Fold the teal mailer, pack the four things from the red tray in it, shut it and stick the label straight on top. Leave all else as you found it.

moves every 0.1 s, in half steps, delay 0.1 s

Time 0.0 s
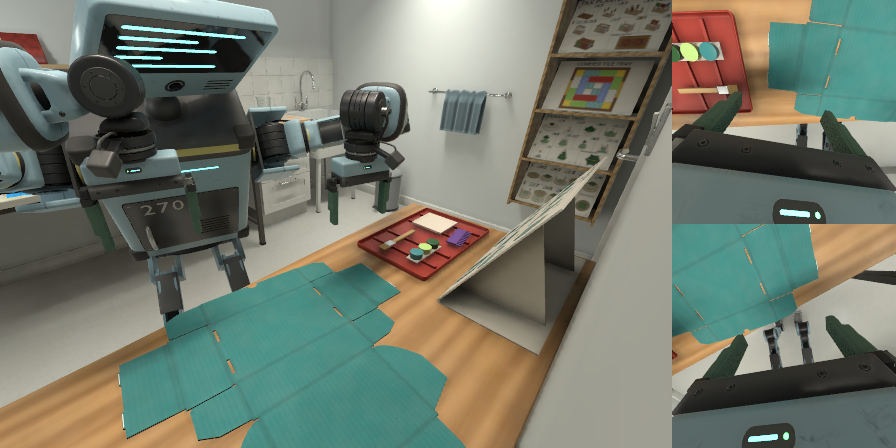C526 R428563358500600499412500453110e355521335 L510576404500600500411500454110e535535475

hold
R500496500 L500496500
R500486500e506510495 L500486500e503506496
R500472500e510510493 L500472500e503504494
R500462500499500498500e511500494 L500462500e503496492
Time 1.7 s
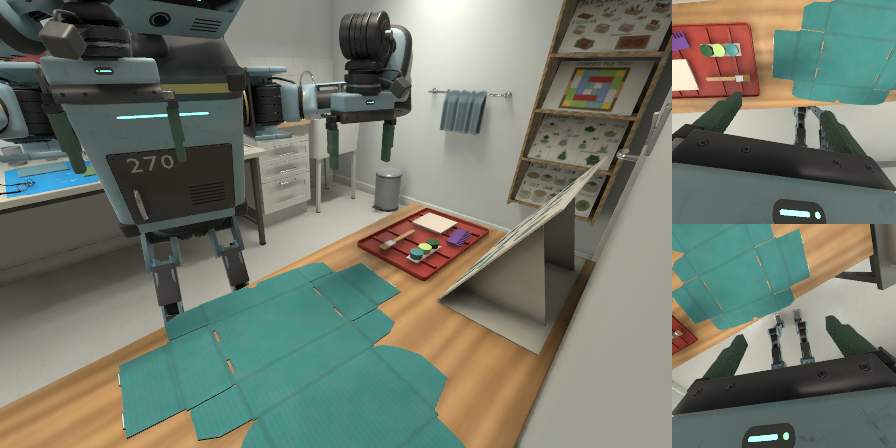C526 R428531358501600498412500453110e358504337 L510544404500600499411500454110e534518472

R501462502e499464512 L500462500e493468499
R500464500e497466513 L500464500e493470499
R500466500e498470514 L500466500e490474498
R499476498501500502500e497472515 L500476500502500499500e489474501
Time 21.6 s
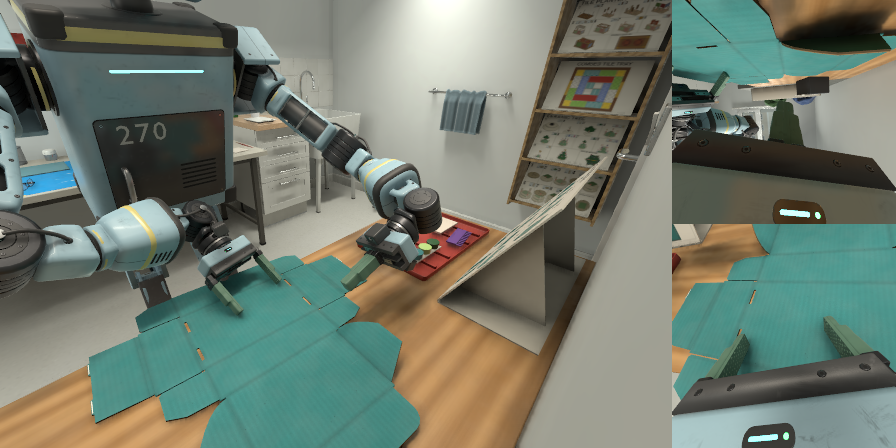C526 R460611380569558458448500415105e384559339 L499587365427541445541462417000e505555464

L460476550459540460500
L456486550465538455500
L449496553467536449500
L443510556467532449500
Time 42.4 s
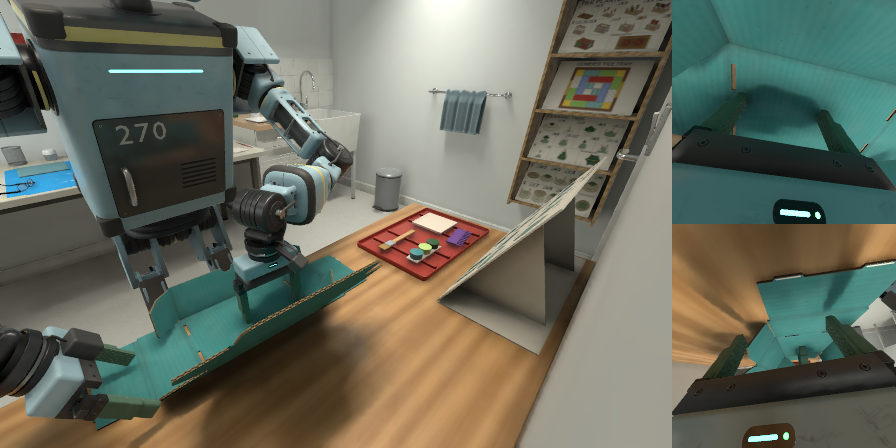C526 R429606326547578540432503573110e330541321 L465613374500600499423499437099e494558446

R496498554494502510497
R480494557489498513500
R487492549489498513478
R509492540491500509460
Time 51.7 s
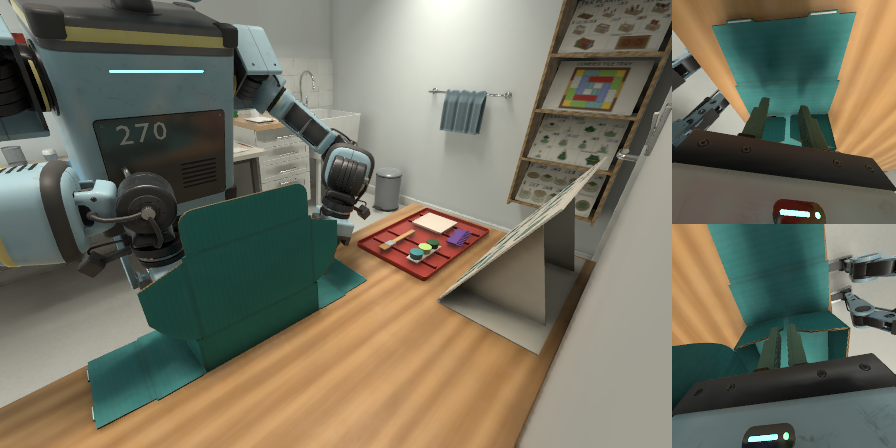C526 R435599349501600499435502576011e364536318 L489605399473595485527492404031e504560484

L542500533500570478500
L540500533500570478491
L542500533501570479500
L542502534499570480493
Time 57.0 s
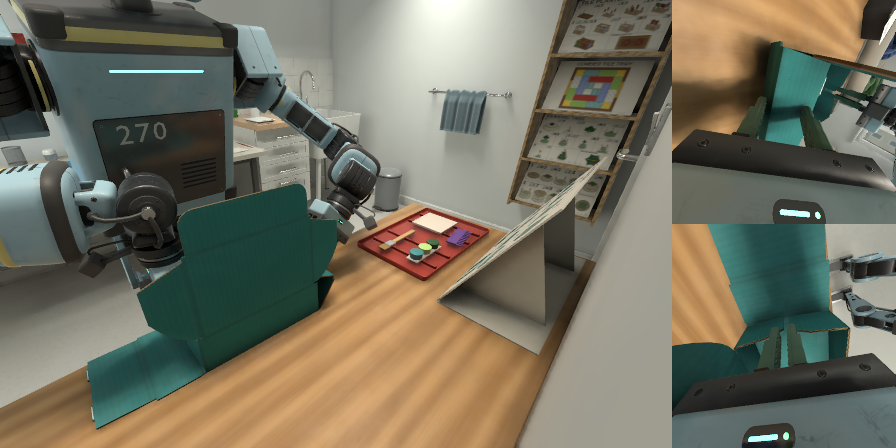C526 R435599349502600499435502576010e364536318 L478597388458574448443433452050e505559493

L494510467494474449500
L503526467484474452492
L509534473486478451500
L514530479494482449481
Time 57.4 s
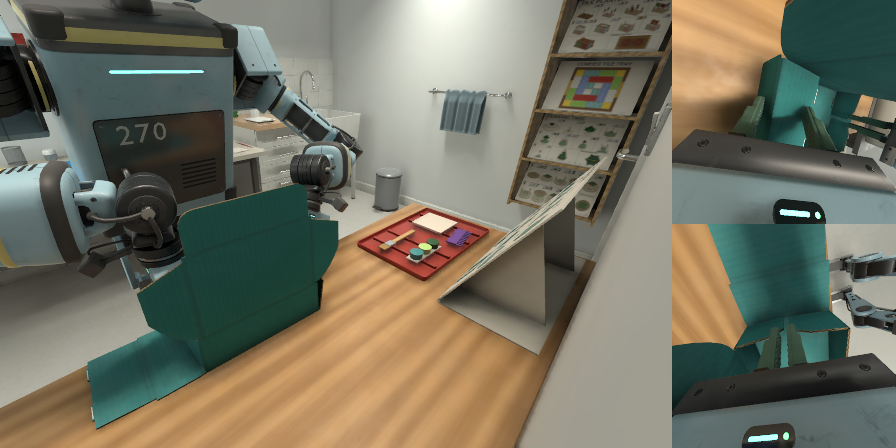C526 R435599349502600499435502576011e364537318 L477599382497579439432454443047e500565488

L515526485507488453500
L510522493520496460486
L510520497526500467500
L506514499523502475492
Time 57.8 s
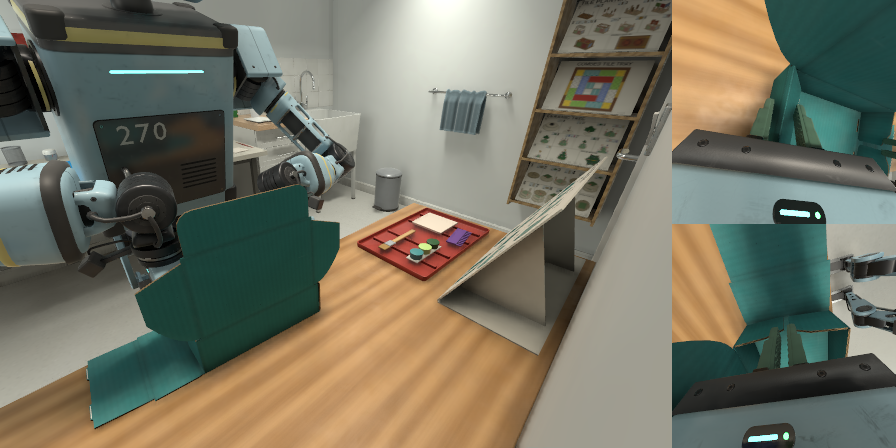C526 R435599349502600499435502576011e364536318 L480602381526579444425479437023e497568481

L508512503518500482500
R493528504 L509510504512500489490
L511508503504500500491
L509508504494500510491e510494524
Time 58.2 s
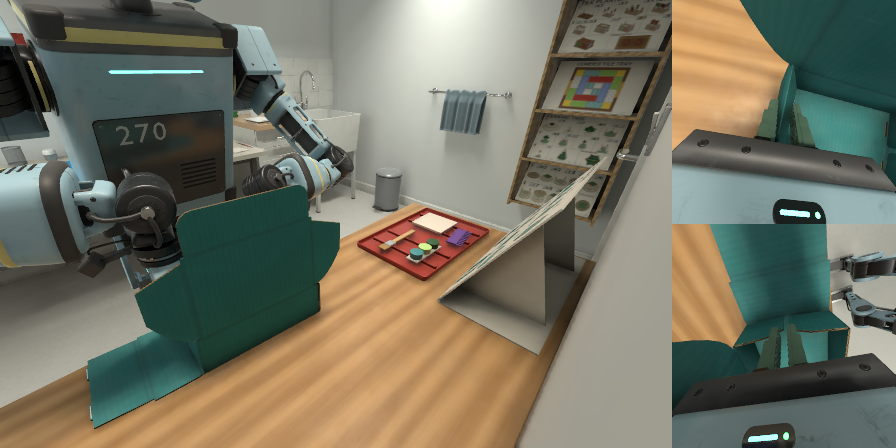C526 R435599349502600499435502576011e364537318 L480603381537580453423498436017e496569474

L508508503489498517491
L508508503488498520492
L507510501497500508500
L507512501512500489500
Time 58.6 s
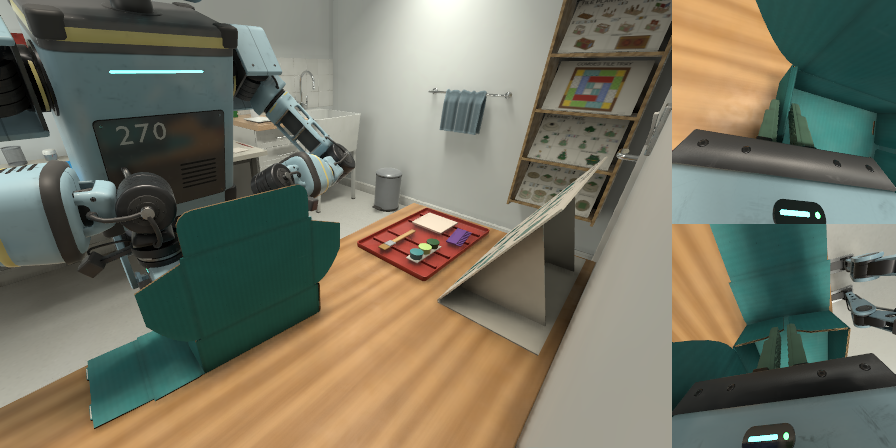C526 R435599349502600499435502576011e364536318 L480603381528579446424483437015e497568480

L508512503522500477500
L508512503523500475493
L508510503518498482494
L505510502510498493494
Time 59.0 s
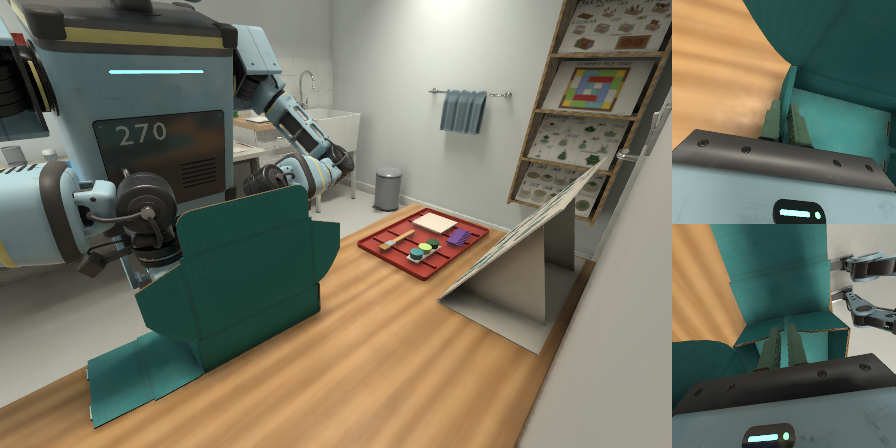C526 R435599349502600499435502576011e364537318 L481603381539580455423502436012e496568472

L505510502505498497494
hold
hold
hold
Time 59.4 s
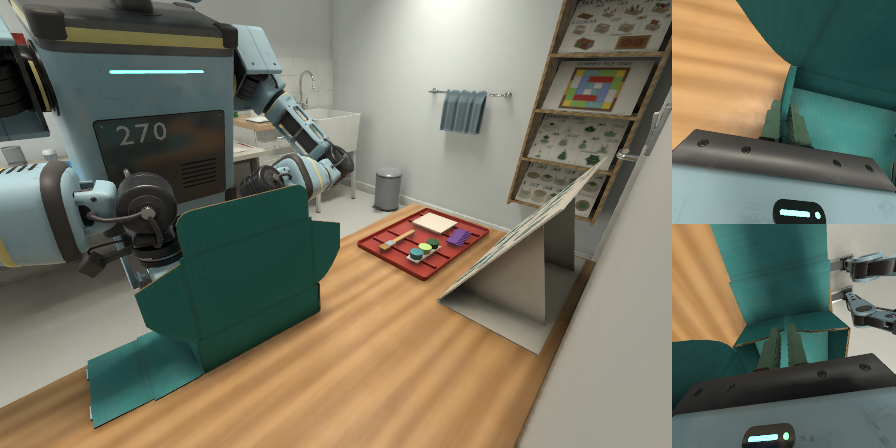C526 R435599349502600499435502576011e364536318 L481603381540580455423503436011e496568473

hold
hold
L505522497504500498506
L508534494504502500500
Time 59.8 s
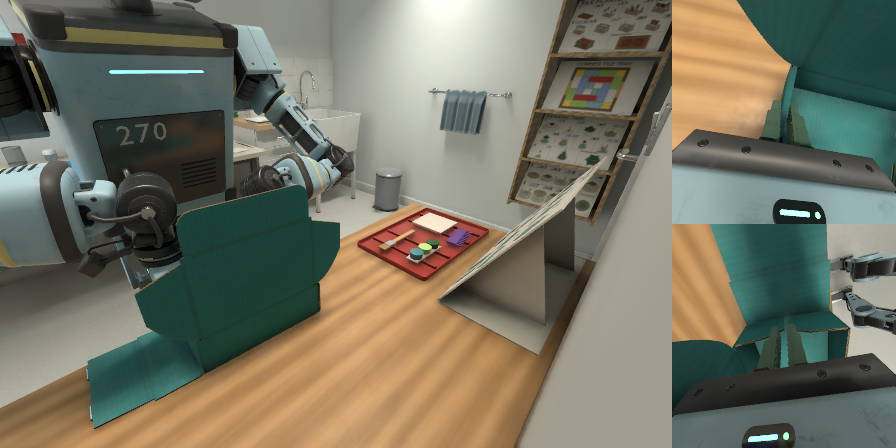C526 R435599349502600499435502576011e364537318 L481603381540580456423503436010e496568473

L508540494504502500500
L507538496504500500506
L506534499505498497506
L507532501e497502499
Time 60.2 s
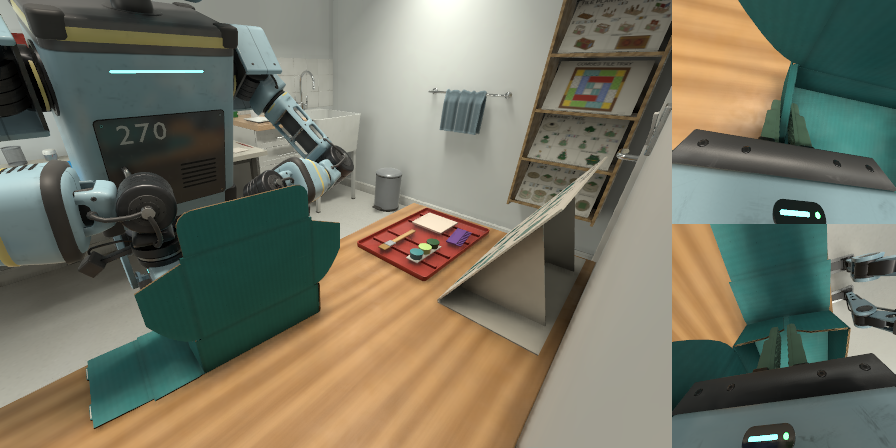C526 R435599349502600499435502576011e364537318 L481607380538580454422502438011e495569474

L505532502e497502499
L505532502e495504498
L505532502
L505534502
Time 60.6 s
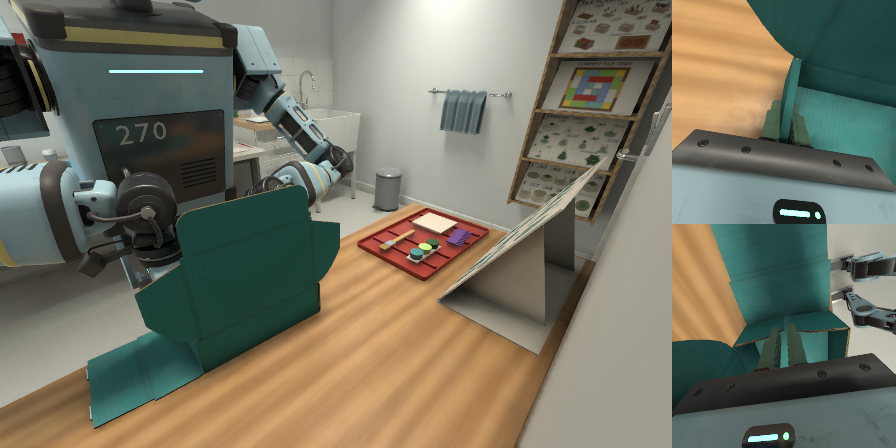C526 R435599349502600499435502576011e364536318 L481609380538580454422502438011e495569474

L505538502
L505542502
L505540502503498496500
hold
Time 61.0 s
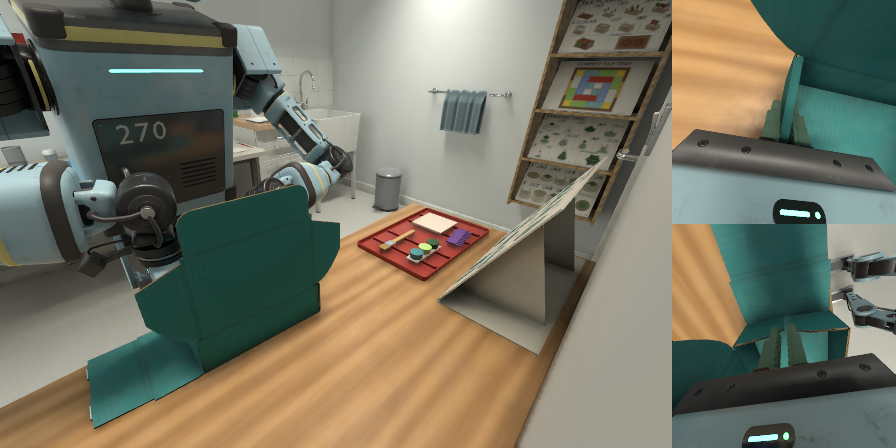C526 R435599349502600498435503576011e364536318 L481610381538581456422502438011e495569474

L506536499500500496506
hold
hold
hold
hold
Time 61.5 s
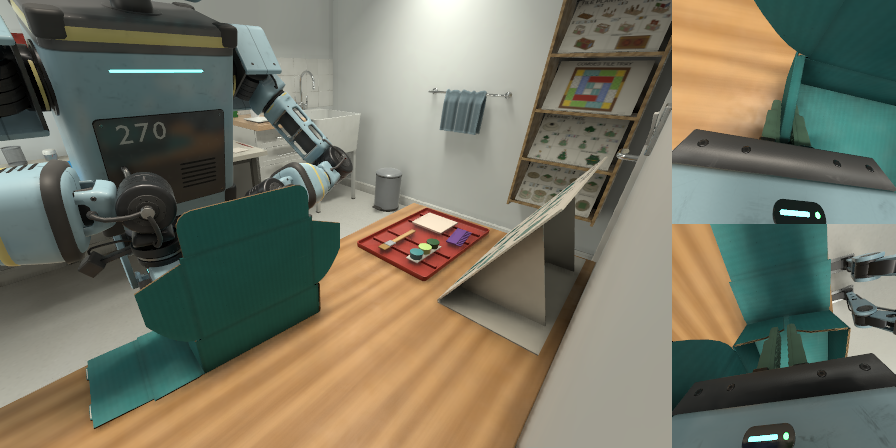C526 R435599349502600498435503576011e364536318 L481610381537582456422502437010e495569473

L506538499499500494490
L507540501
hold
L509540500501500493500
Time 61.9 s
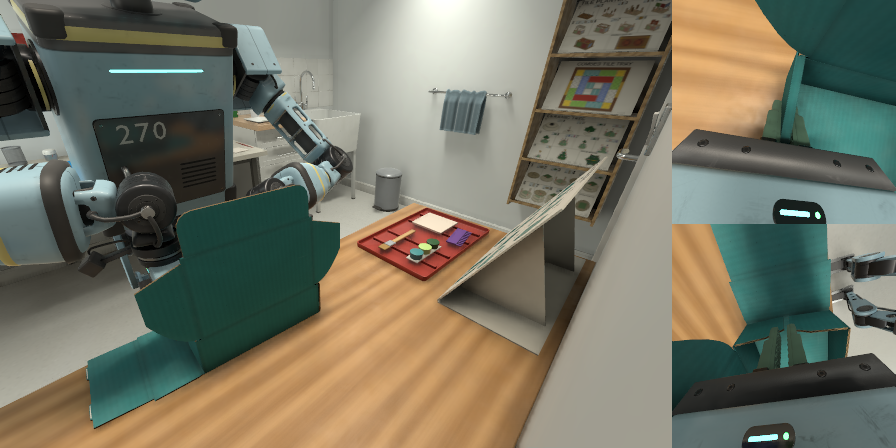C526 R435599349502600498435503576011e364536318 L481610381536582456422501437009e495569474

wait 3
L510544502501500493508
L510546502
hold
L510544502501500493508
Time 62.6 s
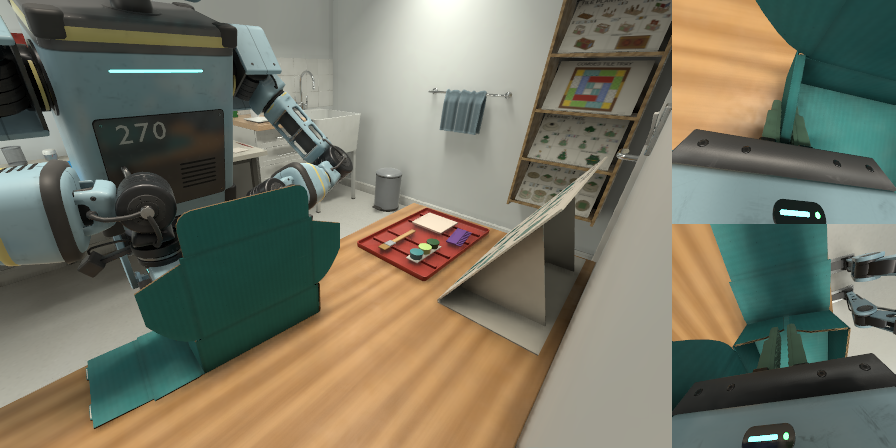C526 R435599349502600498435503576011e364536318 L481611381536582456422501438010e495569474

hold
hold
hold
L512546501498498492490
L513548503
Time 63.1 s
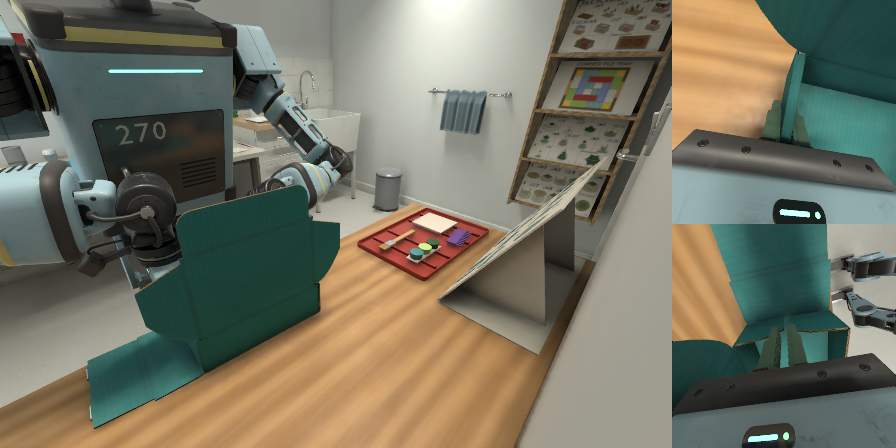C526 R435599349502600498435503576011e364536318 L481611381536582456422501438010e495569474

L513550503
hold
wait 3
L513550503500500491508
L513550504
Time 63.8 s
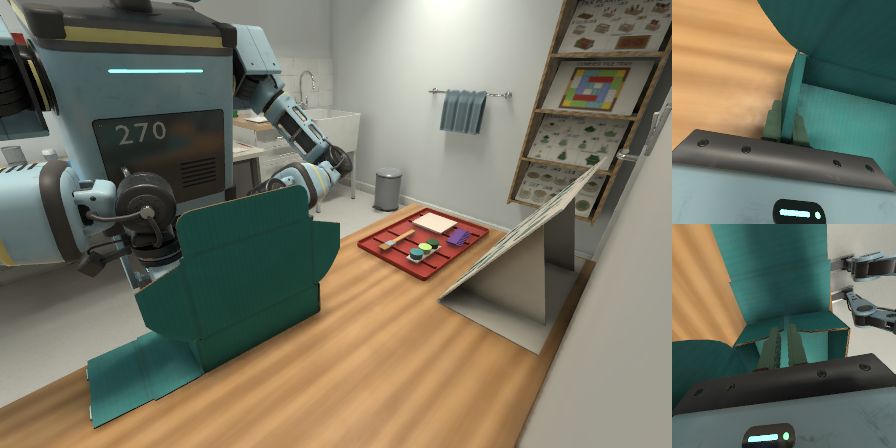C526 R435599349502600498435503576011e364536318 L481611381536582456422500438009e495569474

hold
L513548504500498491508
hold
hold
hold
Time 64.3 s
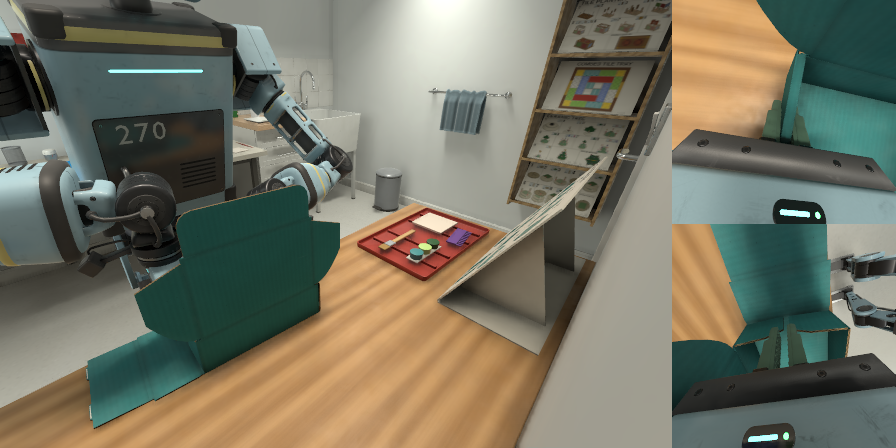C526 R435599349502600498435503576011e364536318 L481611381536583456422501438010e495569474

L513540503498498492490
L512534501496498493500
L509526500
L509518500
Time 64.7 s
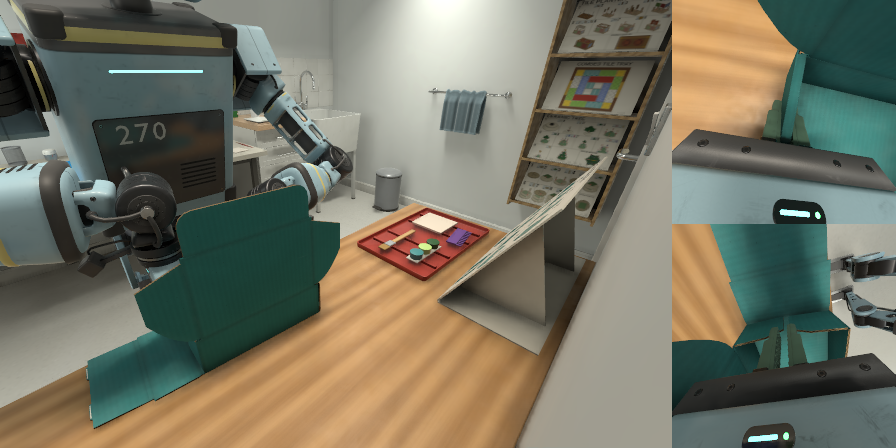C526 R435599349502600499435502576011e364536318 L481611381535583456422500438009e495569474

L508510498496500493500
L505502497
L505494497495500494500
L504488495494500497500e505494504
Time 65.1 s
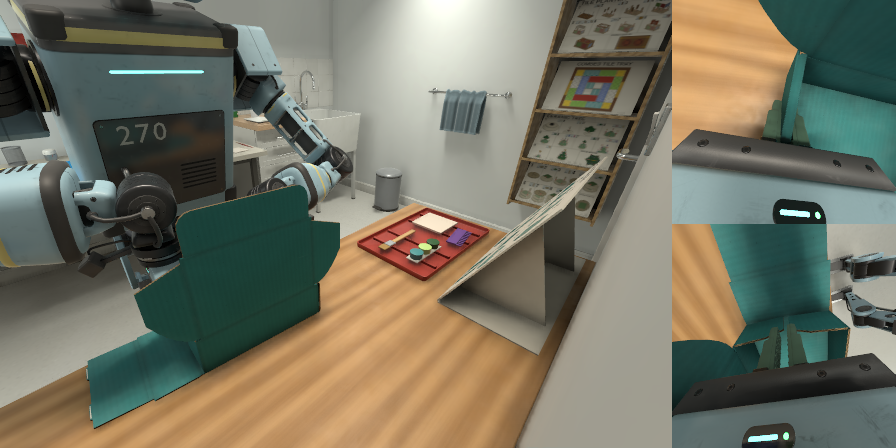C526 R435599349502600499435502576011e364536318 L481610381535583457422500437009e495569474

L503490494488500502500e508494516
L503494494482500509500
L504496495488502502500
L505494497496502493500
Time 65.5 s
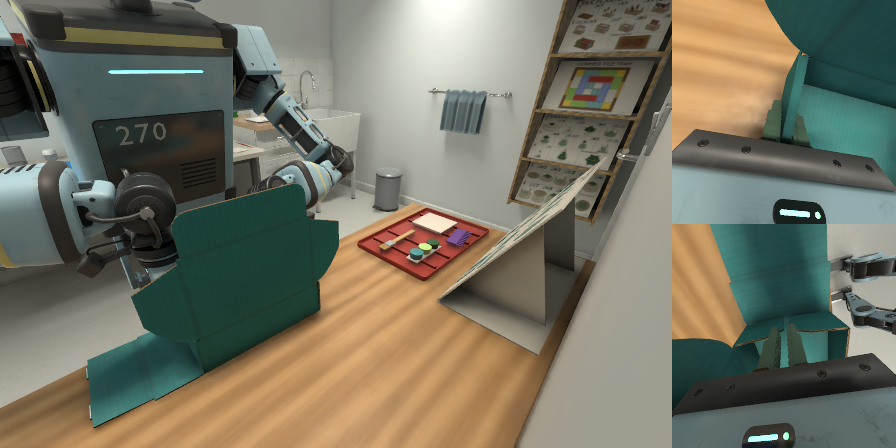C526 R435599349502600499435502576011e364536318 L481609381535583456423499436009e496569474

L503496496496502493500
hold
hold
L505506497495500496500
L505510497496500493500
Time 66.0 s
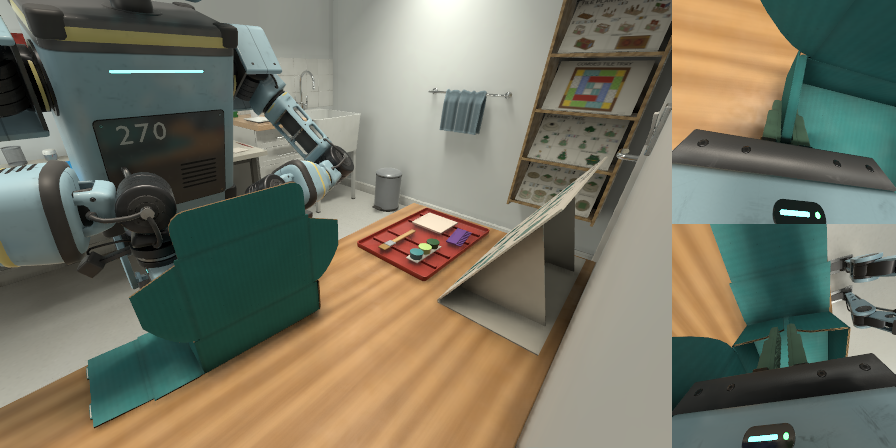C526 R435599349502600499435502576011e364536318 L481609381536583457422501437009e496568473

L506516499498500492500
L506520499
L506522499
L504522500
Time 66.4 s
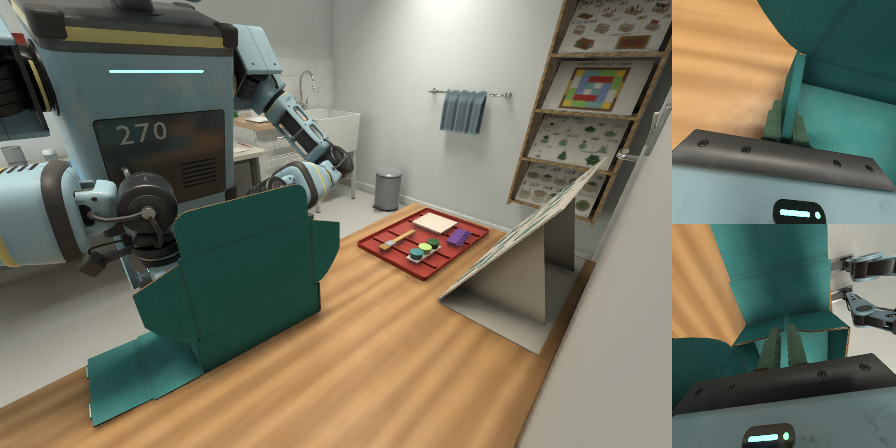C526 R435599350502600499435502576011e364536318 L481610381535583456421500438009e496569474

L504526500
L504532500
L504534500
hold
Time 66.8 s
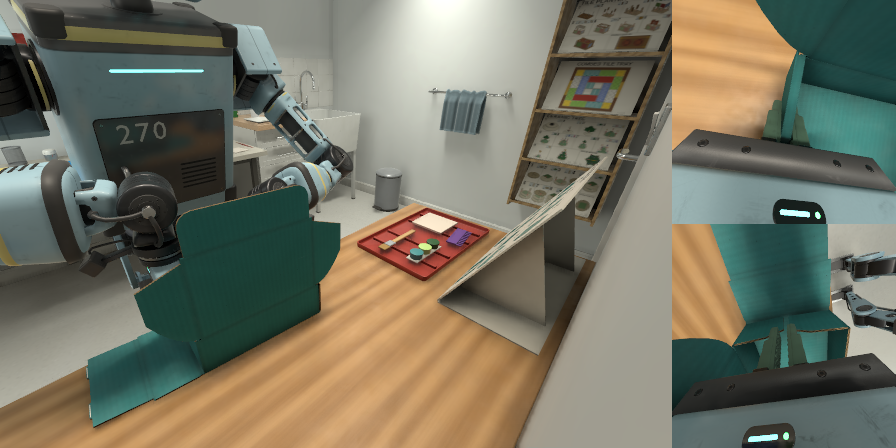C526 R435599350502600499435503576011e364536318 L481610381535583456421500438009e495569474

hold
L504534500499496489508
hold
hold
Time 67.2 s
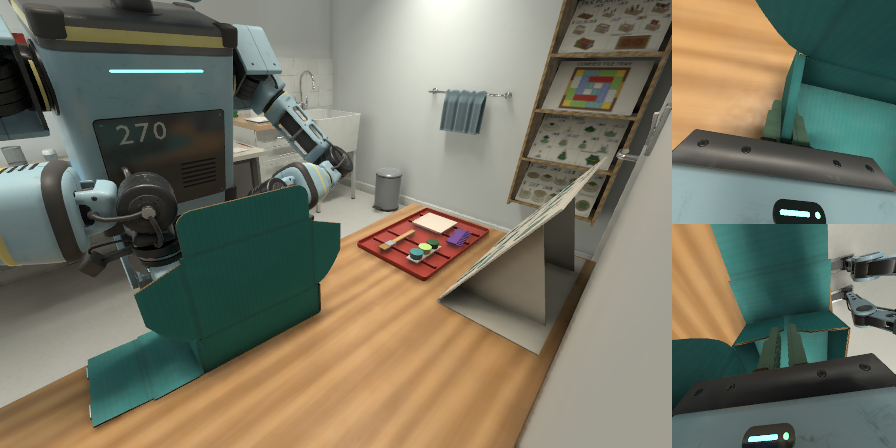C526 R435599349502600499435503576011e364536318 L481610381535582455421501439009e495569474

L504534500500496491508
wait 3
L504526500
L503518501499496494500
L502510499497496495500
L502502499
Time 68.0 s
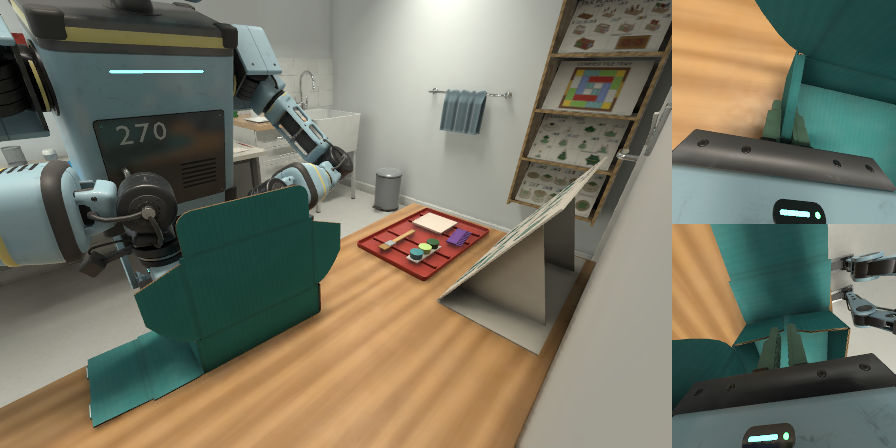C526 R435599349502600499435502576011e364537318 L481610381535582455421500438010e495569474

L502496499498496496500
L500494500499498498500
L500496500499498498500
hold
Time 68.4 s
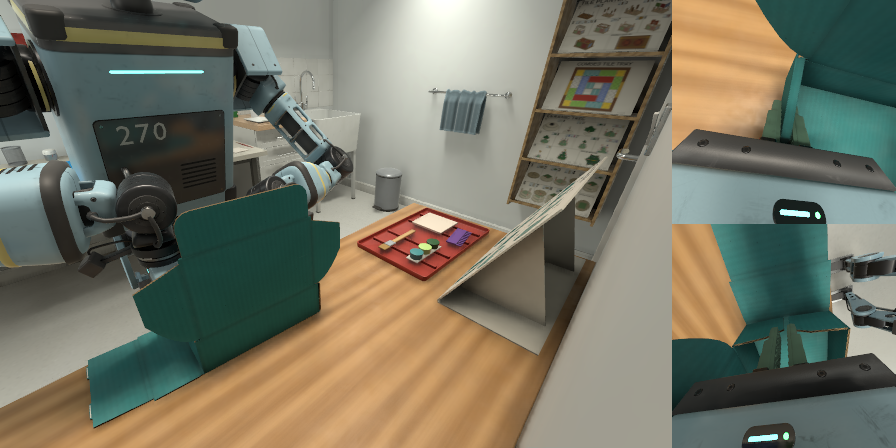C526 R435599349502600499435502576011e364536318 L481609380536581455422500438009e495569474

hold
hold
L502502499498498501490e504496503
L502502499495498503500e505496506
L503500501492500506500
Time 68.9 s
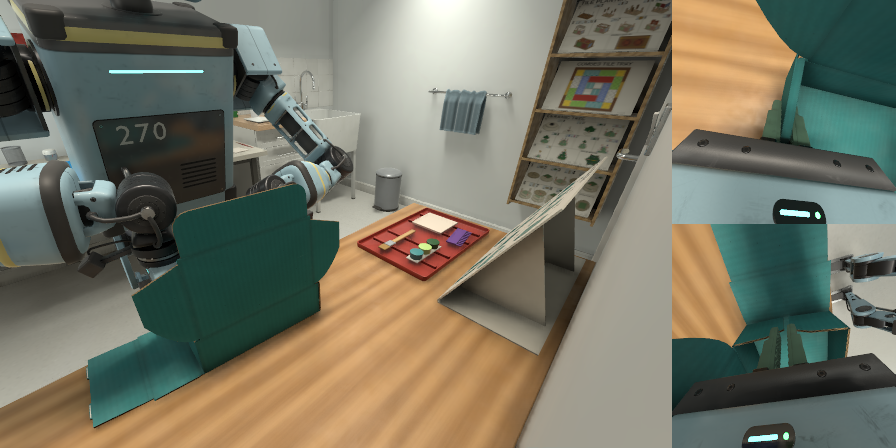C526 R435599349502600499435502576011e364536318 L481609380536581454422500438009e496568474

L503500501489500510500
L505498502487500514500
L505496502486500516500
hold
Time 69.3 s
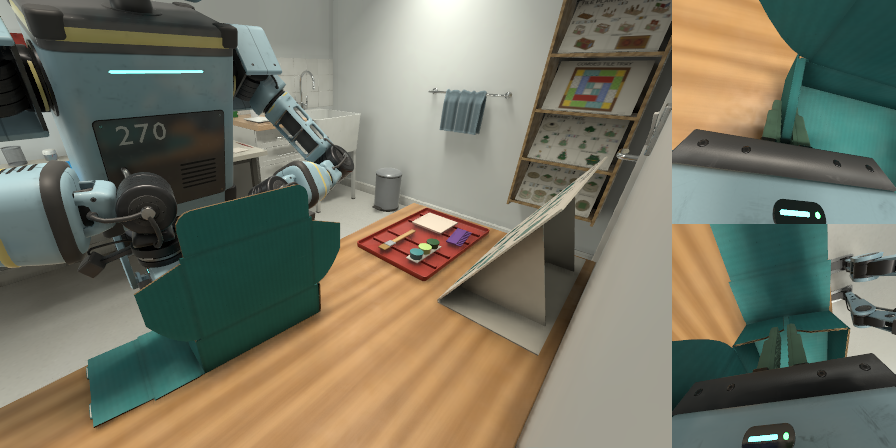C526 R435599349502600499435502576011e364536318 L482609381534581452423495437010e496568477

hold
hold
R494524501 L499496498496504505500
R494522501 L498496496498504501500
